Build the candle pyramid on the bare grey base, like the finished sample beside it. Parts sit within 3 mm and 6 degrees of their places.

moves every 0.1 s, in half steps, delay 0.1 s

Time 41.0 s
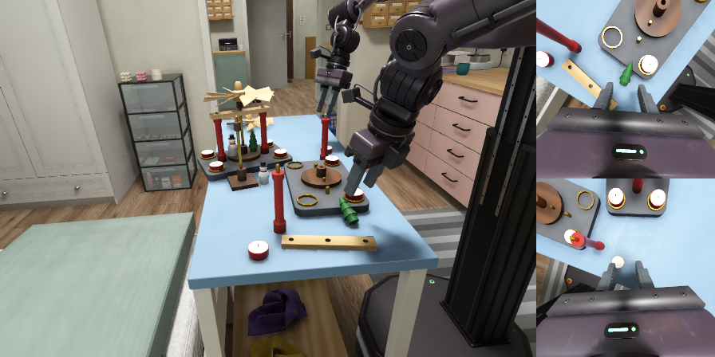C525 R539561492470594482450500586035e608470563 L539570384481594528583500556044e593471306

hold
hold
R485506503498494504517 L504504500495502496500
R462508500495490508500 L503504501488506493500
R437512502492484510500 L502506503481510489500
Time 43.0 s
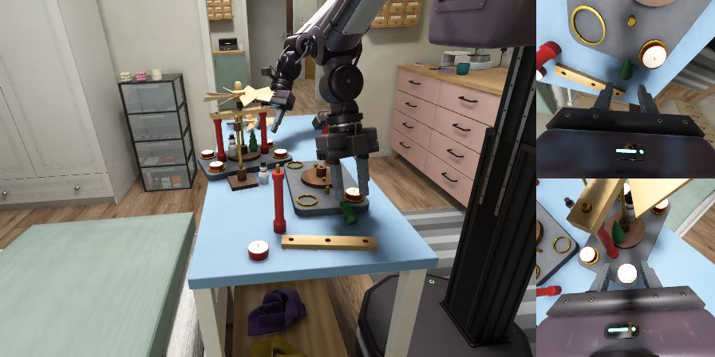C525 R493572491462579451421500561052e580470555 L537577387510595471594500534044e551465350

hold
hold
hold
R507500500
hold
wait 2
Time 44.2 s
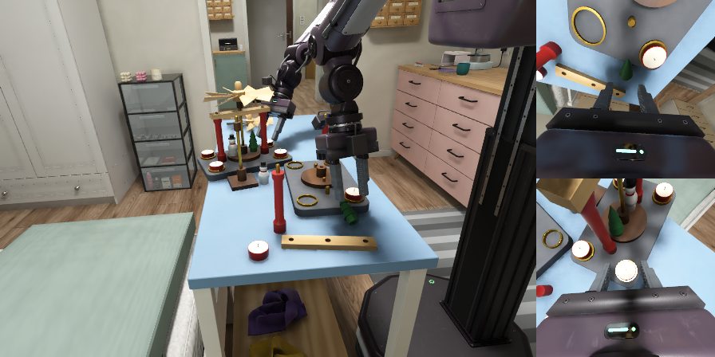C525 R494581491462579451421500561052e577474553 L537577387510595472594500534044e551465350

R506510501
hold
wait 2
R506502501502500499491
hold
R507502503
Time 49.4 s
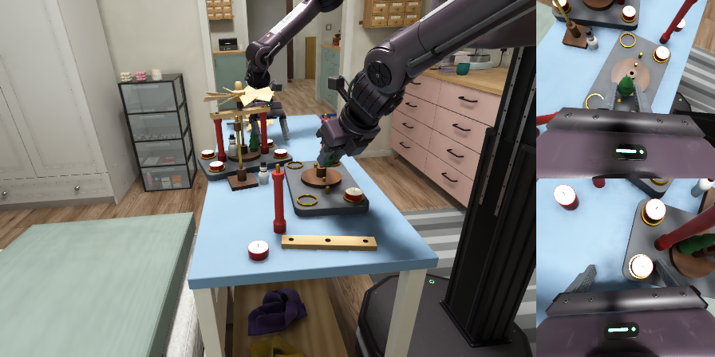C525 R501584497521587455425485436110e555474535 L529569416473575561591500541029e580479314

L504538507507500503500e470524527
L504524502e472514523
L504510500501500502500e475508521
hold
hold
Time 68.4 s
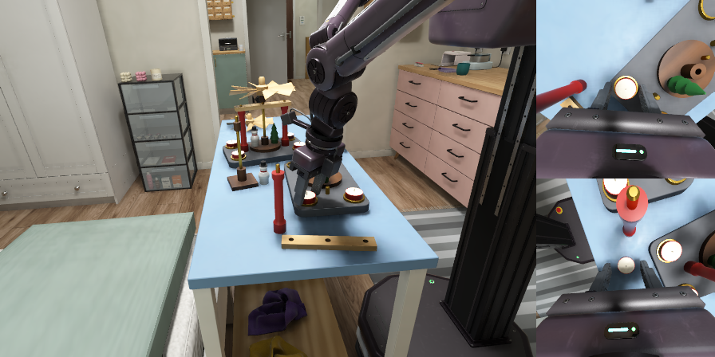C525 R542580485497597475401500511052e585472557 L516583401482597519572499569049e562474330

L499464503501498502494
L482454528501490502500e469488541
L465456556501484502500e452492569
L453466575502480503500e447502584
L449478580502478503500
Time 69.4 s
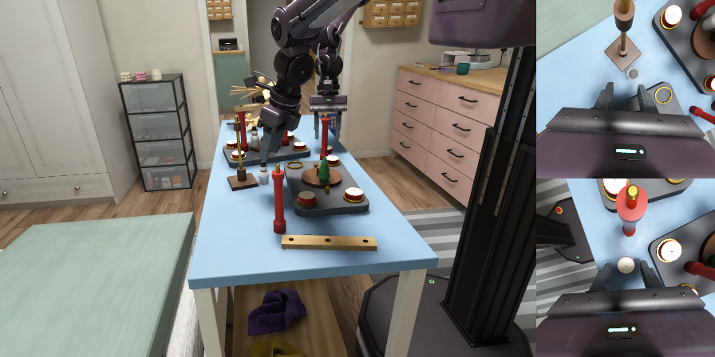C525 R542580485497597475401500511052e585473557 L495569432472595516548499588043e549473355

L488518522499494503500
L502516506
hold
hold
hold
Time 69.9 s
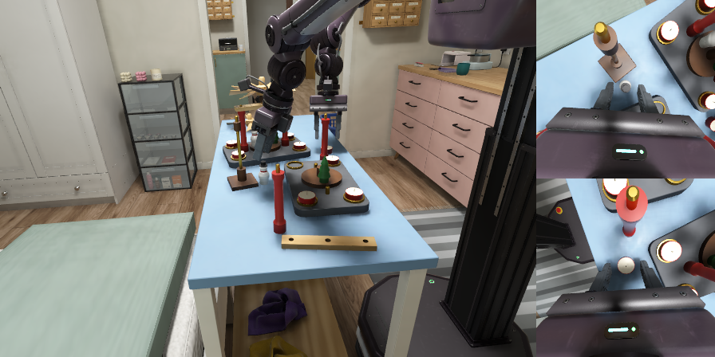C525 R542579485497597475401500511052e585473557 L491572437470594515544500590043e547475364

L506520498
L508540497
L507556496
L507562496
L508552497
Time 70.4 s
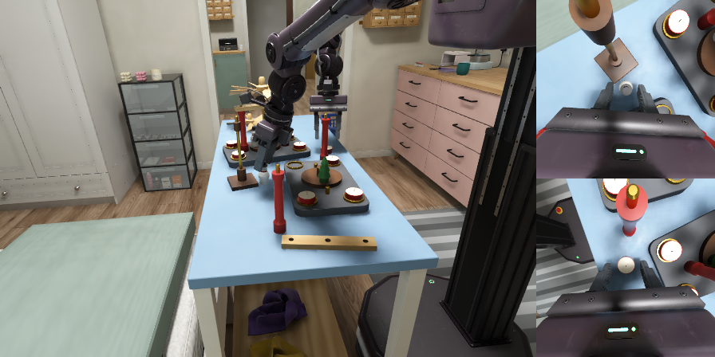C525 R542580485497597475401500511052e585473557 L491581437470594515544500590043e548480365

L508536497500500500478
L508520497
L505508497
hold
hold
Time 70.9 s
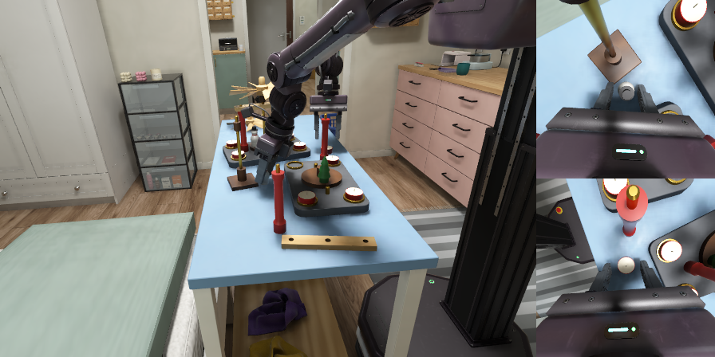C525 R542580485497597475401500511052e585473557 L491588437470594515544500590041e549485367

L508502497
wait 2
L508496497500500500492
L512482497e497496525
L519466497500504500500
L544458498500516500500
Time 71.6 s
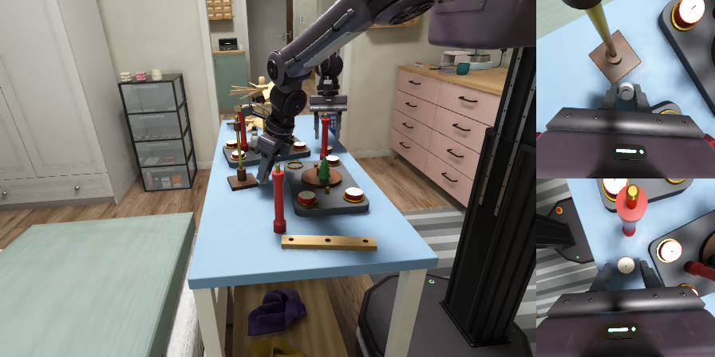C525 R542580485497597475401500511052e585473557 L492586436470594515544500590028e548483366

L568458495500528500500
L578464493500532500500
L581472493499534498500e502478477
L584476494499534498500e503480482
L582480495500532500500e504484481
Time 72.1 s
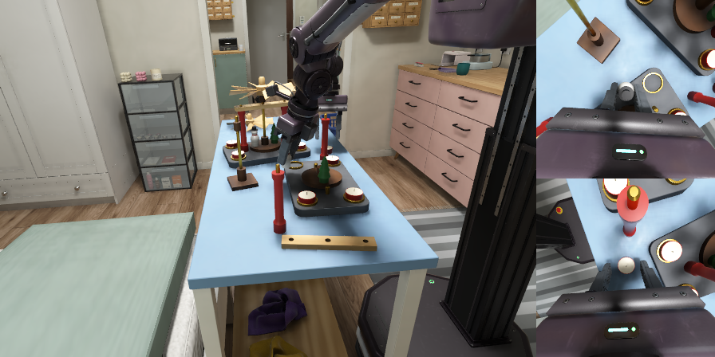C525 R542580485497597475401500511052e585473557 L510574435475594523567500574028e550474353

L578488495500530500500e505494482
L568500495499528498500e503502491
L544514495499518498500
L522524498500508500500
L511518498
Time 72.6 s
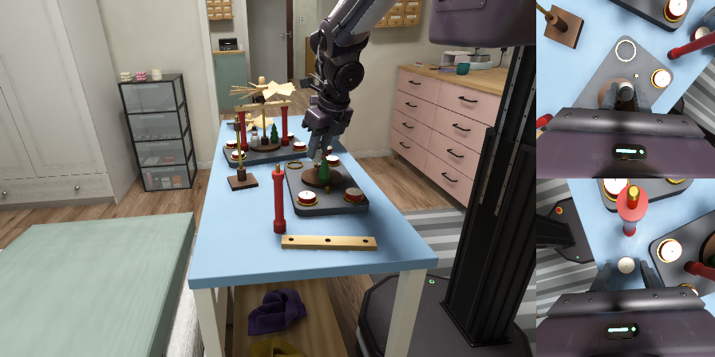C525 R542580485497597475401500511052e585472557 L526573435481594528582500557028e551472348

hold
hold
L503502498
L503502498
L506504498
L509504499
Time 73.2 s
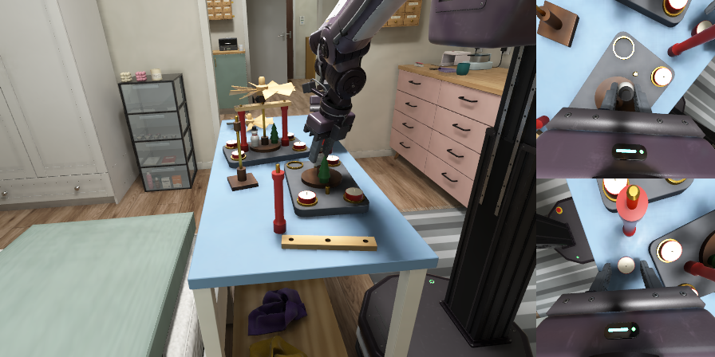C525 R542580485497597475401500511052e585472557 L527575434481594529583500556028e551474348

hold
L506504498
L503508498
L503512498
L504512500
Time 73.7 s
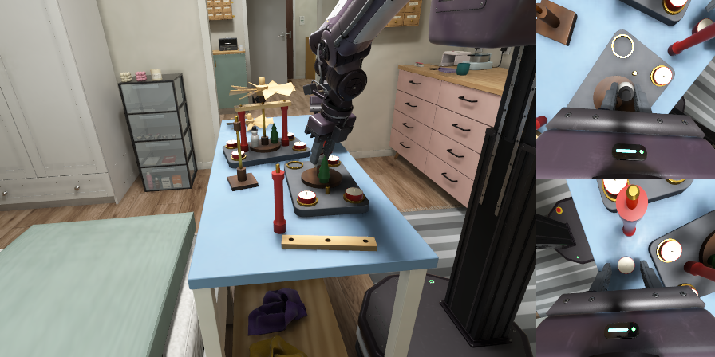C525 R542580485497597475401500511052e585472557 L527576434481594528583500556028e551474348

L504512500
L503512498
L502512496
hold
hold
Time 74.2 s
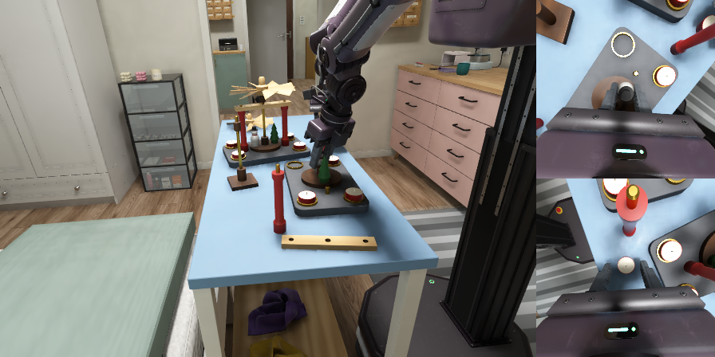C525 R542580485497597475401500511052e585472557 L527579434481594529583499556028e552476349

hold
R504520502
R503538505
R503542505
R504536502500500500482 L503502498500500500512
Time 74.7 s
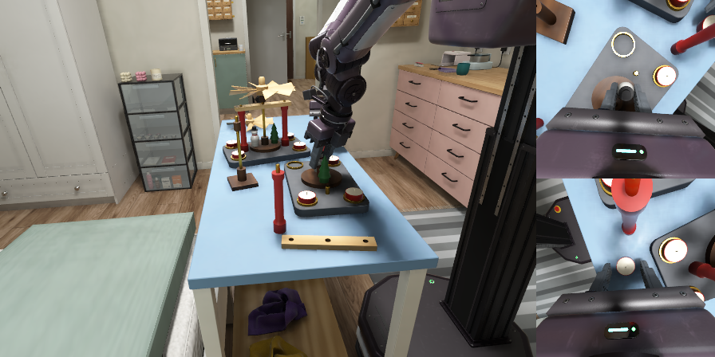C525 R542585485497597475401500511052e584474556 L527579434481594529583500556028e552476349

R506524501
L504500500
R506504501
hold
hold
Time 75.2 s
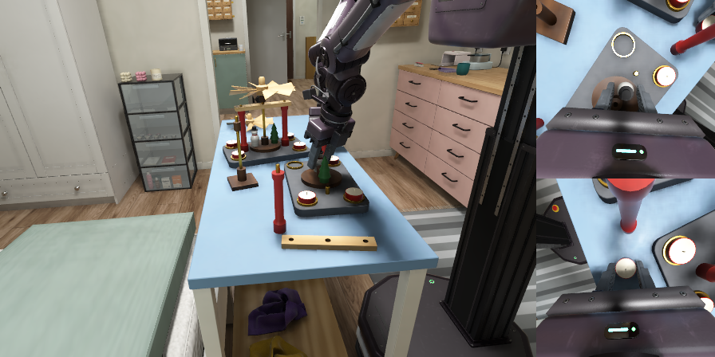C525 R542588486497597474401500511037e582476555 L527579434481594529583499556040e552476348

hold
R506502501500500500496 L503500498
R506498501 L503496498
R506480501 L503480498
R503456501 L505462497
R502430496 L500438486e500462493
R501410494500504500500 L491424470
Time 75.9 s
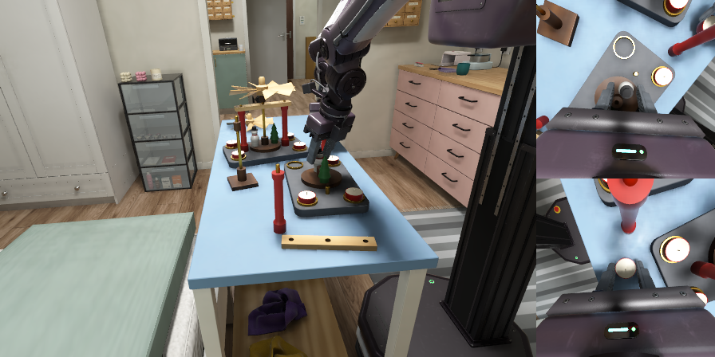C525 R542583486497597474401500511037e584474556 L527574434481594529583499556040e552474347

R496402491502510499500 L477430449
R492404484502516499500e465476489 L468446428
R484410475500522500500e450478482 L460462416
R479420468500528500500e442478476 L458470413
R477440465500532500500 L458474413
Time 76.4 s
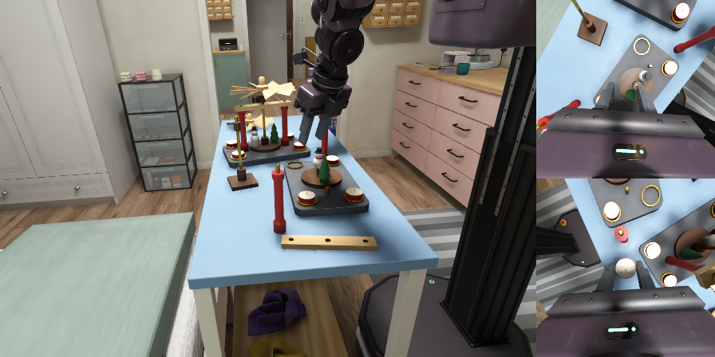C525 R539557482493597475403499523037e589468559 L519557419481594529583500556040e559462333

R475460464500536500500 L459476414
R475478461499536498500 L458478413
R475488461500536500500 L458478413e507490496
R473492462500536500500e417490449 L460484416
R473492462500536500500 L466492424
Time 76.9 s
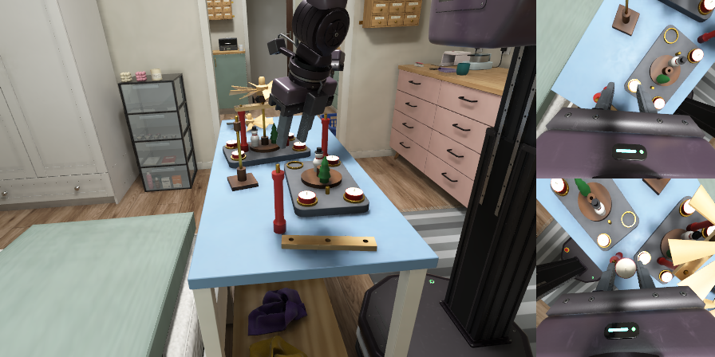C525 R530546470485597479417500556037e574464551 L505549393481594529583499556040e572457319

R476494463500536500500 L480506446
R476494463500536500500 L491516470
R476496463500534500500 L500516488
R477500465500534500500
R477510465500536500500
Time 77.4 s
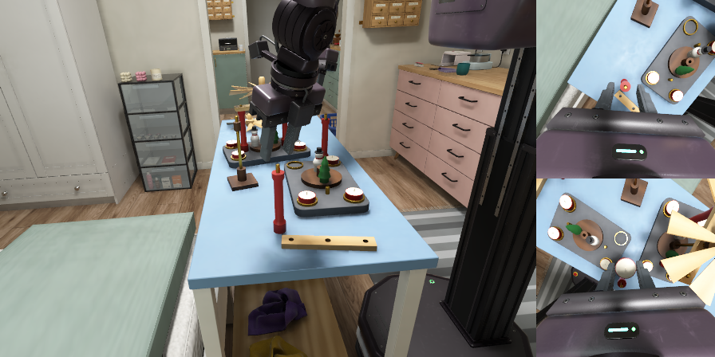C525 R522545460479597485440500580037e560462540 L500551383481594529583499556040e574458317

R477522465500536500500
R477546465500536500500
R479570468500532500500e450536430
R485588476500524500500e462544437
R491596487501518502500e472554449
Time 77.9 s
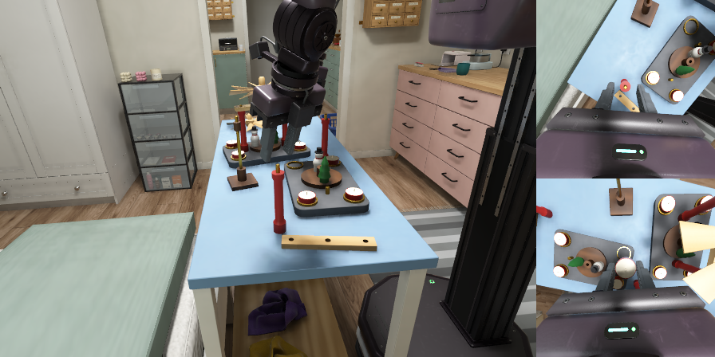C525 R514557450476597492469500595037e548468525 L500550383481594529583500556040e574457318

R498596494501510502500e481556455
R502588499500504500500e488552463
R504566502498502501500e493538474
R505544504e495530477
R504522502e493518478
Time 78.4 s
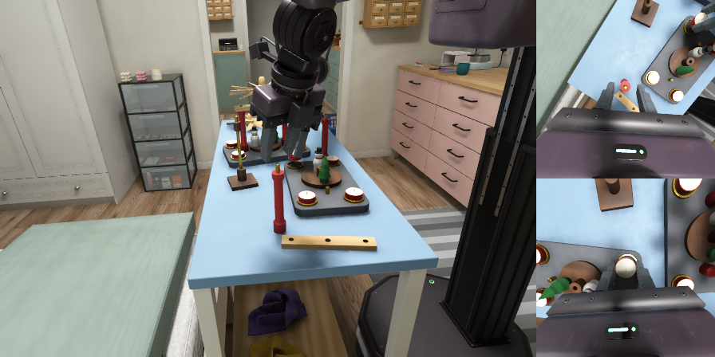C525 R513578449475597494476500597037e547478520 L500551383481594529583500556040e574457317

R504508502
hold
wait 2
R505500504
R506502506
hold
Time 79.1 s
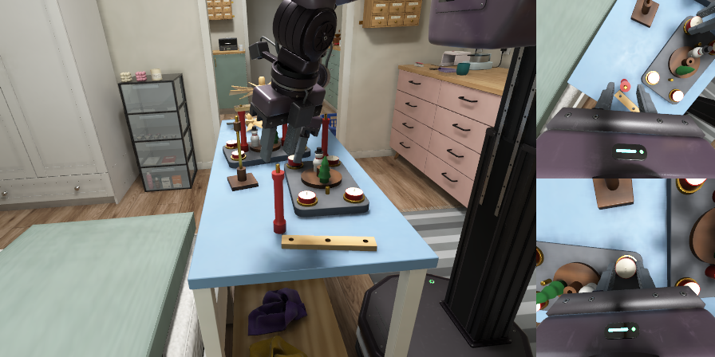C525 R513580449475596494476500597037e547479521 L500551383481594529583500556040e574457317

R505504504
R504508502
R504512502
R506512501
R504510502
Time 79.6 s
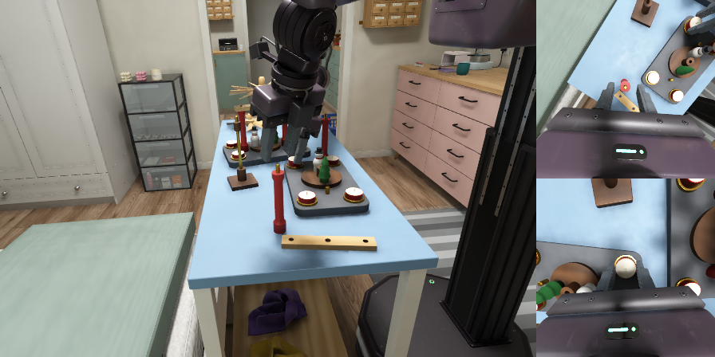C525 R513582449475597494476500597037e547480521 L500551383481594529583500556040e574457317

R504506502
hold
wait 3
R507504503
hold
hold
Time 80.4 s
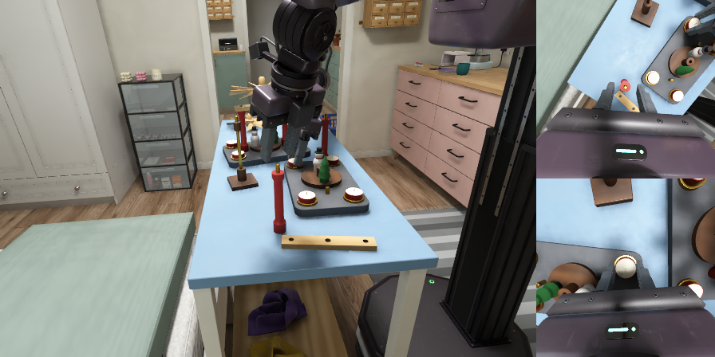C525 R513583449474596494476500597037e547480521 L500551383481594529583500556040e574457317

L504514500
L504528500
R505504504 L504540500
L504544500
L506538498
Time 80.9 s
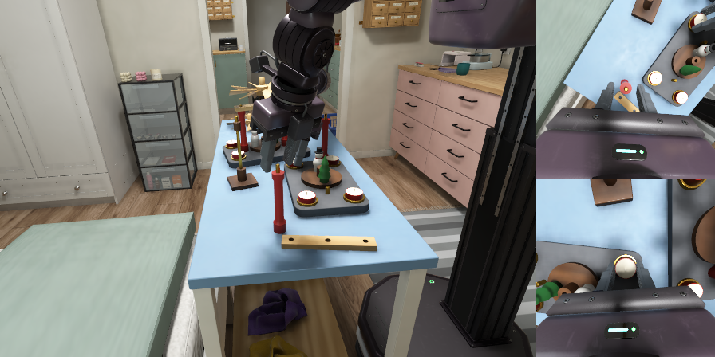C525 R513583450474596494476500597037e548480521 L500558383481594529583499556040e572461318

R505504504500500500512 L506526501498500501476
L506514501
R505502504 L506508501
L504504500
hold
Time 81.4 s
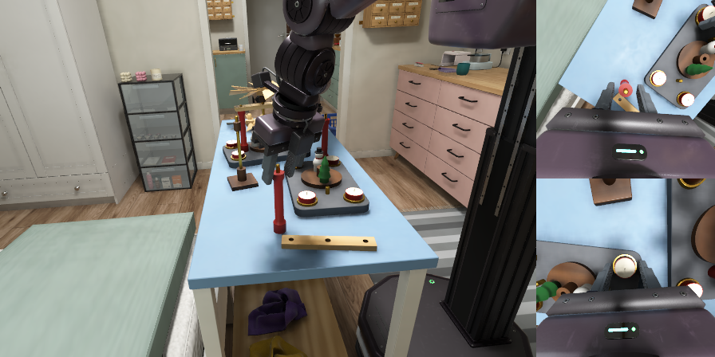C525 R513583450474596493476500597049e548480521 L500562383481594528583500556028e572463319

hold
R504500500
hold
R503496501 L504496500499500498492
R504478502 L506480501
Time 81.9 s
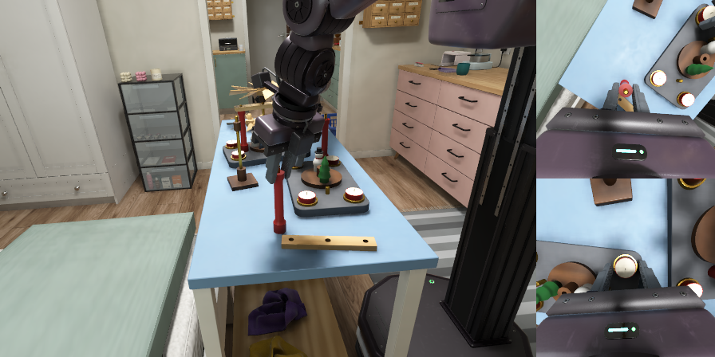C525 R513582450474596493476500597049e548480521 L500562383481594528583500556023e572462319

R507458503 L510462505500500500500
R510432505502498499500 L529448519e480480520
R519414511502494499489 L546444539
R534412523502488496500e505456516 L561458551
R547420536504482495500e513456527 L572476563
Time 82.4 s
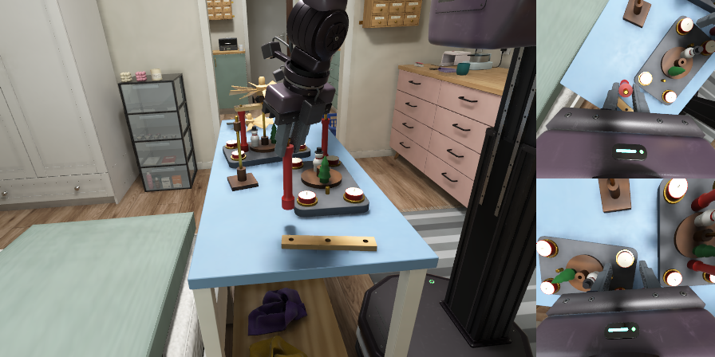C525 R516566451475597493472500596049e549473525 L506550389480594528583500556023e574458317

R561436547503476493500e526466540 L574486567
R571450555503472491500 L572490568
R572458553505472492500 L567500564
R567470549505474492500 L561512554
R548494534503482493500 L540520533
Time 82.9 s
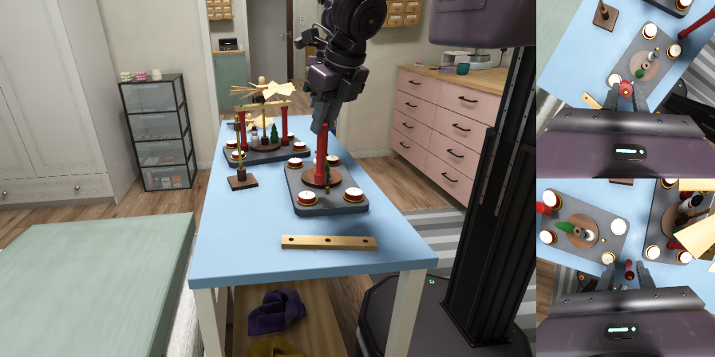C525 R532549465483598490450500587038e560464540 L525547407481594528583500556023e571456321

R528514518502490496500 L520526513
R513514506 L508520502
hold
R504502500
hold
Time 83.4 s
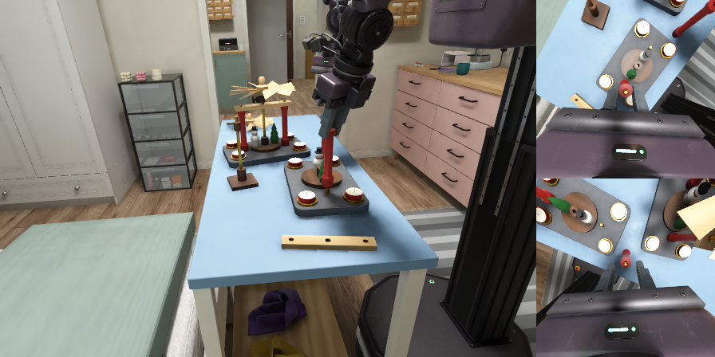C525 R537551468486599491444500583038e566464545 L528551410481594528583500556023e568459323

hold
hold
R503502498 L503500501
L501500502
R503500498
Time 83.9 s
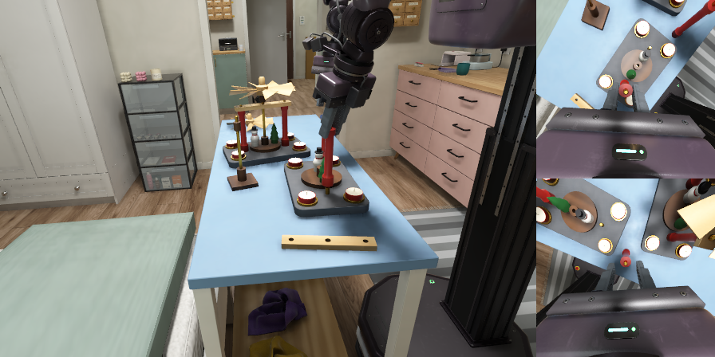C525 R537551468486599491444500583038e566464545 L528551410481594528583500556023e568459323

hold
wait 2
L506502498
L508504497
L507506496
hold
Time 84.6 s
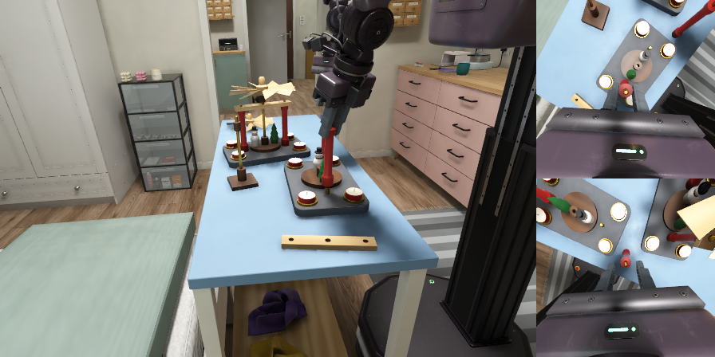C525 R537551468486599491444500583038e566464545 L529551410481594528583500556023e568459323

L504506500
L504510500
L504512500
L504514500
L504514500e481506519
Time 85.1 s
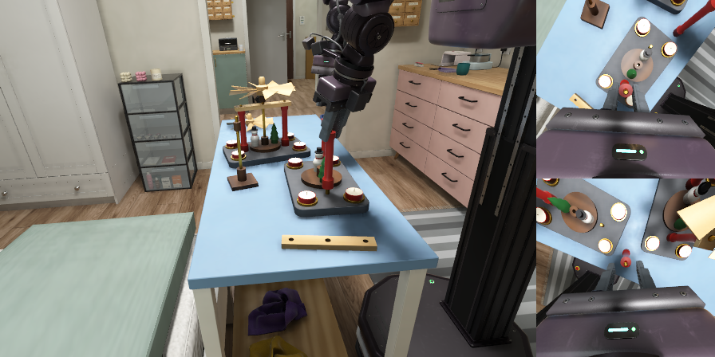C525 R537551468486599491444500583038e566464545 L528553409481594528583500556023e568460323

L504512500
L504512500501500502500
L506514501
L504512500
L504508500
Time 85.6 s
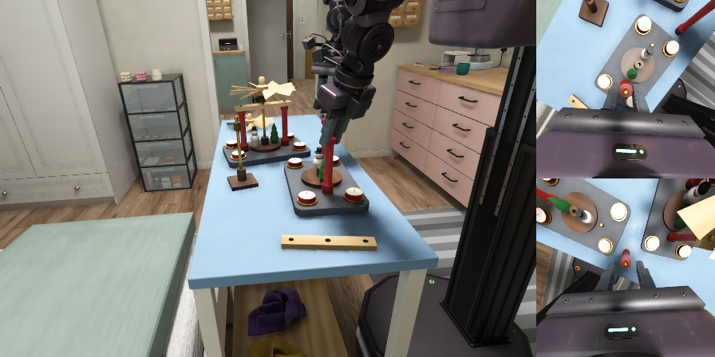C525 R537551468486599491444500583038e566464545 L529556409481594529583500556023e567461323

hold
L504504500
hold
R504502500
R504512500
R504526500
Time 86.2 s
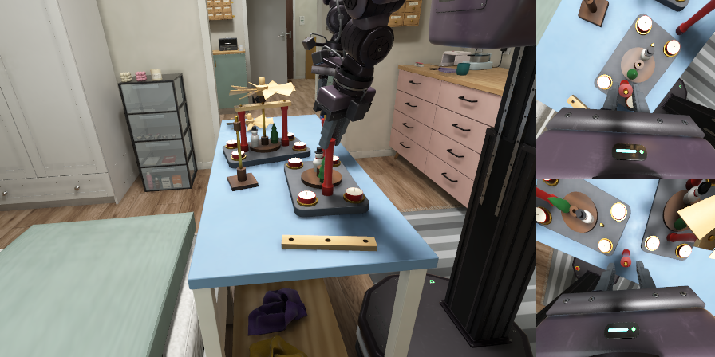C525 R537552468486599491445500583038e566465545 L529557409480594529583500556023e567461323

R504538500
R504546500
R504542500
R504530500500498500478 L504504500499500498512
R504518500 L504502500
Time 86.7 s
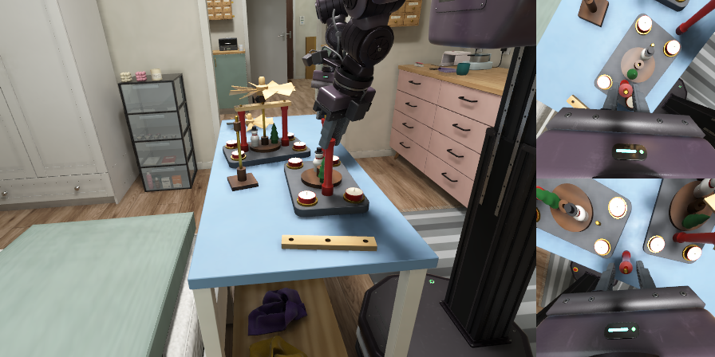C525 R537561468486599491444500583038e565469544 L529557409481594529583500556023e567461323

R503510501
hold
hold
L504500500
hold
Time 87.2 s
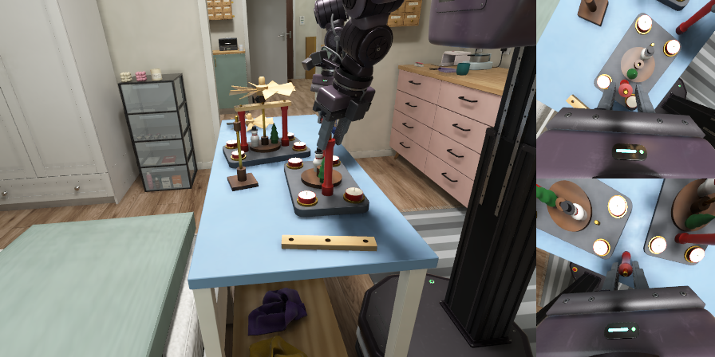C525 R537563468486599490444500583023e565470544 L529557409481594529583500556035e567461323

R504500500 L504500500
R504498500501500502492 L504498500
R504484500e481488481 L504480500501500502500
R503466498 L504460500501498502507
R498448478502496499500 L503448486497490499500
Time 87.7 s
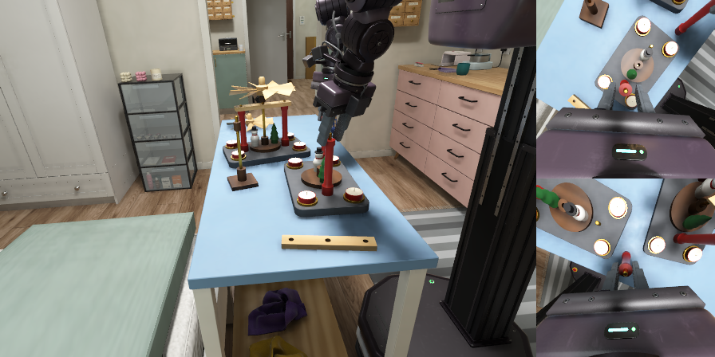C525 R537560468485598490444500583023e564469544 L529553409480594529583500556035e568461323

R489438453502492499500 L499446469496482498500e504470500
R478448429500488500500 L495470456498472497500
R473468413500484500500 L494506442495466496500
R472488411500484500500 L493530438494464494500
R474502419500486500500e447498417 L493538438496462493500
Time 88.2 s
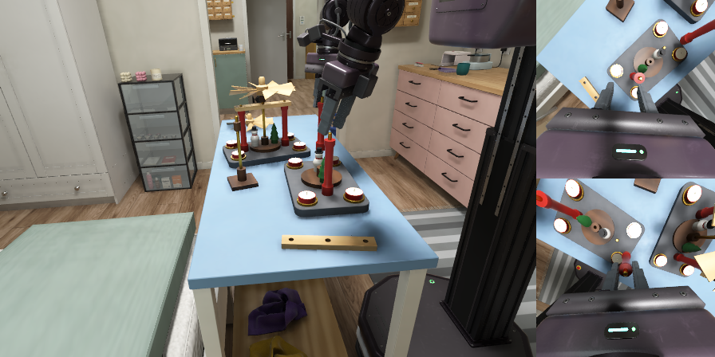C525 R531547452487599489435500576023e554462533 L527546399477595521568500574042e573456318

R485516448500490500500e463510436 L496540441497462495500
R498524478e481518467 L497540443495464496500
R505520497498498501500 L498540444497464495500
L497540443496464493500
R506502501 L496550441496464493500
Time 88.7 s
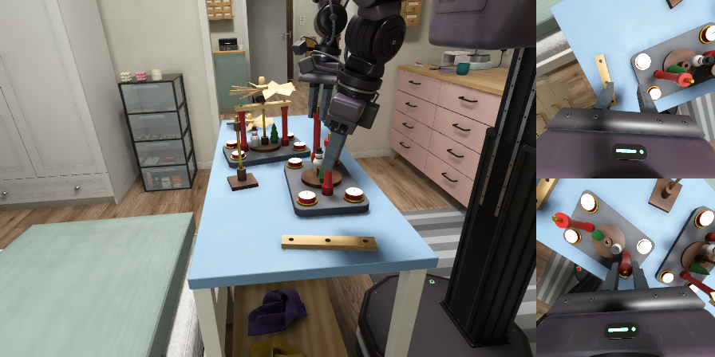C525 R527551442487598488430500572023e547463521 L524557382477597510537499593042e578461314

L496564441498464494500e475522516
L498580452500470496500
L499586465498478497500
L504574483499488498500
L504550495
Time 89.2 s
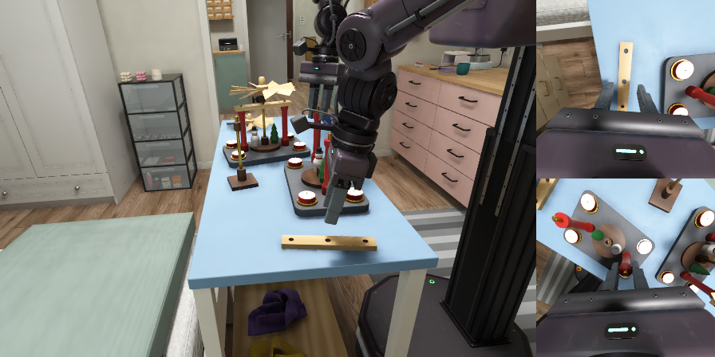C525 R527551442487598488430500572023e547463521 L522577369480598503511500599042e578468314

L504528500
L504510500
hold
hold
hold
R504504502502500499500
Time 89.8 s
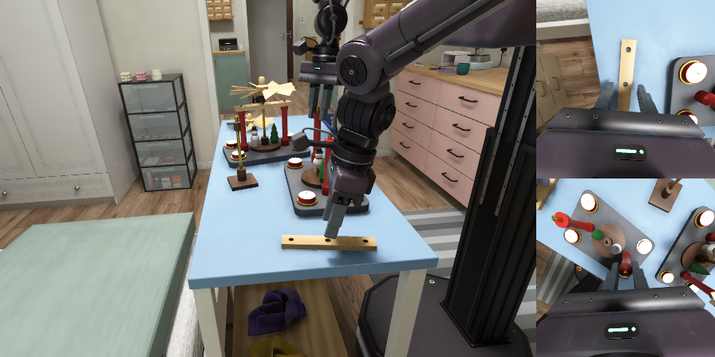C525 R527551442487598488430500572023e547463521 L522582369479598503510499599042e577471314

R502508503
R501510502
R503510501
R507512500
R506512501
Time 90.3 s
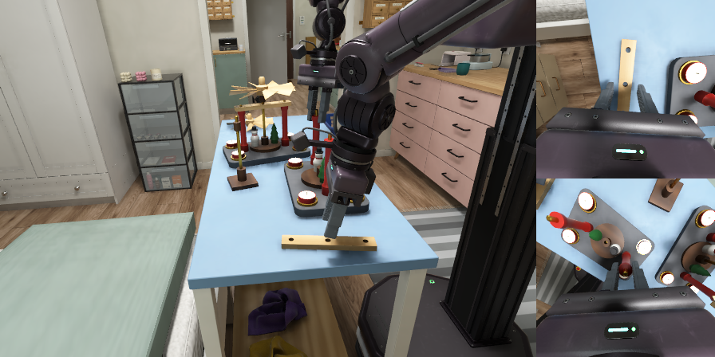C525 R526553442488599488430500572023e547464521 L522582369479598503510499599042e577471314

R506512501
R506512501
R504514500
R504512500
R506510501
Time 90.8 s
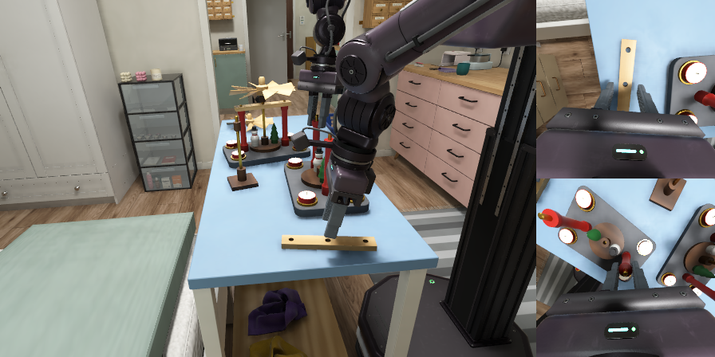C525 R526557442488599488430500572023e546466521 L522582369479598503510499599042e577471314

R506508501
hold
hold
L504506500
L503520501
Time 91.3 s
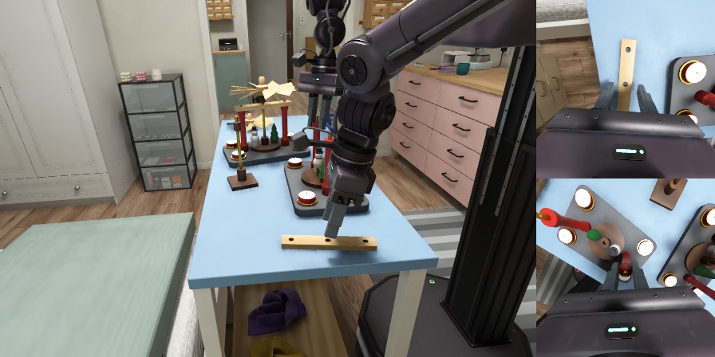C525 R527557442488599488430500572023e546466521 L522582369479598503510499599042e577471314

L503534501
L504538500e459520536
R504504502500500500512 L504534500500500500478
R504502502 L502522499
L504510500
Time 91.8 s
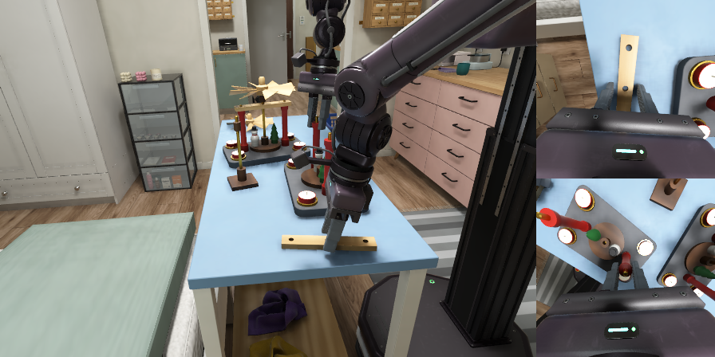C525 R526557442488599488430500572023e546466521 L522590369480598503510499599042e575475317

L503504498
hold
hold
R507500500
R506498501 L504500500
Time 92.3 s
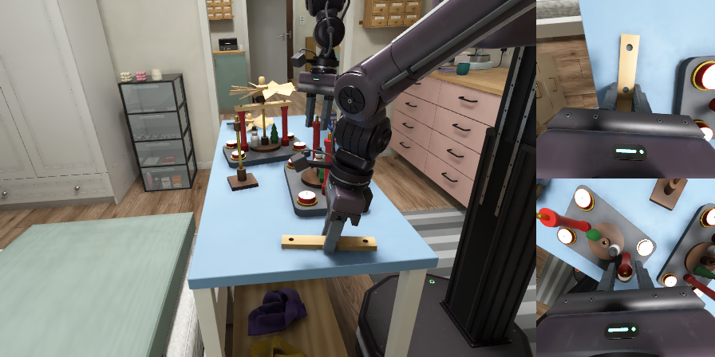C525 R526557442488599488430500572035e546466521 L522590369480598503510499599028e575475317

R504494500 L504494500
R504476500 L504476500498500501490
R506458506500502500497 L506454501
R507454536499508503500 L506428506499504498500
R508460571498514504500 L506408513499510498500e482462509
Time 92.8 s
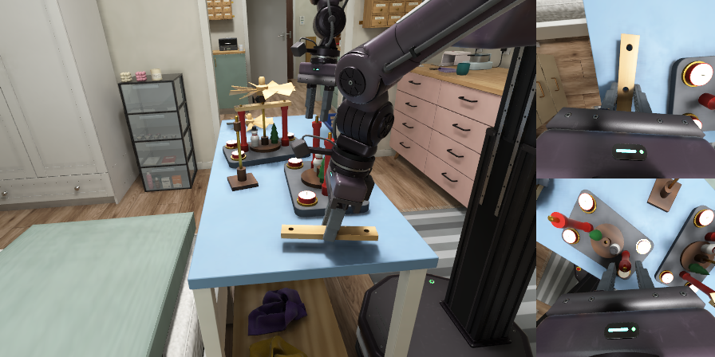C525 R526551443487598488431500573035e547464522 L522583369479598503511499599028e576472315

R508478597498518504500 L507400526499518498500e478458517
R508498609498520504500e561504577 L506404539497526499500e470460524
R507508612496522505500 L506420546498530501500
R506510610496522505500 L508438550500534500500
R508512609498522504500 L509456551499536498500
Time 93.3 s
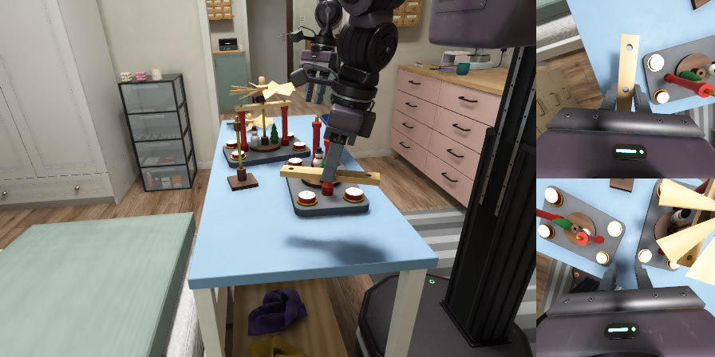C525 R528547474480597488447500585032e572464550 L523556380480598508536500593028e577460315

R507510612498522504500 L509466551499536498500
R506510613499522506500 L509476551502538499500
R504510614499522506500 L509480551500538500500
R496510612497522507500 L508482550500536500500e452490547
R485510610497522507500 L508482550500536500500e455486548
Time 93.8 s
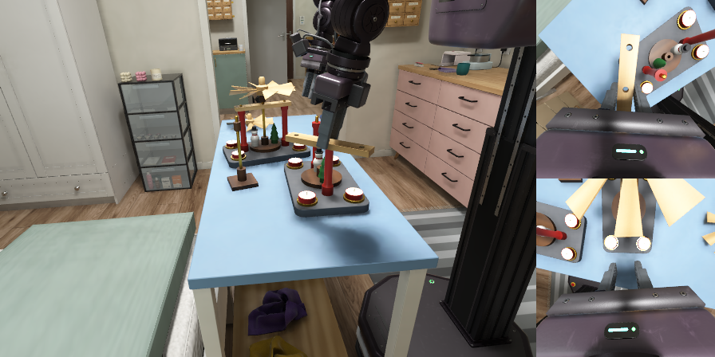C525 R527550504472596490466500594032e605468562 L524549395485598514566500575028e570455321

R474512607499522506500 L508482550500536500500
R462512603499524506500 L509482551502536499500
R450510596500524507500 L508482550502536499500
R441508590500522507500 L510482548500536500500
R435508584500522507500 L511482550500536500500
